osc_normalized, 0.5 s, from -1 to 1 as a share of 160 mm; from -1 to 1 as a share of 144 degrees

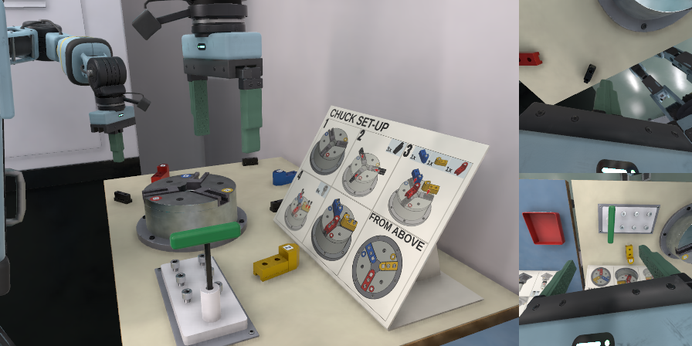R 312 -388 300, 0 0 -100, 0 100 0, 110. L 338 185 140, 0 0 -100, -82 -57 0, 0. Base. Camera 51 -832 413, 55 78 -31, 81 -58 -2

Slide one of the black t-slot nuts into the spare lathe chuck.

[0.000, 0.000, 0.000, 0.000, 0.000, 0.000, -1.00, 0.065, 0.277, -0.396, 0.002, -0.002, -0.073, 0.33, 0.000, 0.000, 0.000]
